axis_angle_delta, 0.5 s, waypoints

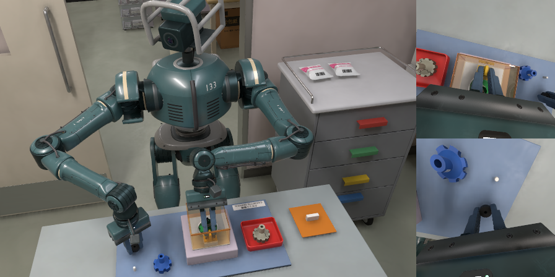R 467 -240 31, 0 1 -100, 47 -88 -1, 24. L 503 -17 95, 52 -1 -86, 0 -100 1, 12. Base. Camera 1170 -105 927, -79 11 -60, 17 99 -3

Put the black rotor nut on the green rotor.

right position: 0.3 2.0 10.0; rotation: 0.67 0.73 -0.11 0.1; gripper: 0.0
left position: 0.0 0.0 3.0; rotation: 0.40 0.19 0.90 0.4; gripper: 2.2
base: -0.1 0.0 0.0
